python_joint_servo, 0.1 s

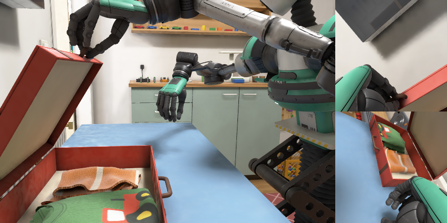R joints 66 65 -53 132 74 -65 11, 442 -121 140, -1 0 -100, 64 77 -1, 23, tips 15 28 124, 21 65 125, 4 65 125, -13 66 121, -28 68 109. L joints 89 49 -56 108 31 -70 54, 673 184 338, 55 0 -83, -83 -1 -55, 0, tips 15 -39 124, 21 -51 125, 4 -51 125, -12 -72 121, -28 -49 110. Torso joints 159. Base. Camera 590 729 304, -14 -98 -17, -99 14 1
right.servo_j([1.158, 1.141, -0.919, 2.296, 1.296, -1.141, 0.189])
right.gripper.move(0.023)
right.move_thumb(0.015, 0.028, 0.124)
right.move_index(0.021, 0.065, 0.125)
right.move_middle(0.004, 0.065, 0.125)
right.move_ring(-0.013, 0.066, 0.121)
right.move_little(-0.028, 0.068, 0.109)
left.servo_j([1.551, 0.861, -0.981, 1.892, 0.539, -1.224, 0.945])
left.gripper.move(0.000)
left.move_thumb(0.015, -0.039, 0.124)
left.move_index(0.021, -0.051, 0.125)
left.move_middle(0.004, -0.051, 0.125)
left.move_ring(-0.012, -0.072, 0.121)
left.move_little(-0.028, -0.049, 0.110)
torso.move(0.159)
base.move(0.000, 0.000, 0.000)

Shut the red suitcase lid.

right.servo_j([1.157, 1.143, -0.918, 2.299, 1.295, -1.140, 0.190])
right.move_thumb(0.015, 0.028, 0.125)
right.move_index(0.021, 0.066, 0.125)
left.servo_j([1.459, 0.952, -0.975, 2.053, 0.425, -1.204, 1.055])
left.move_thumb(0.016, -0.049, 0.120)
left.move_index(0.020, -0.045, 0.123)
left.move_middle(0.004, -0.049, 0.124)
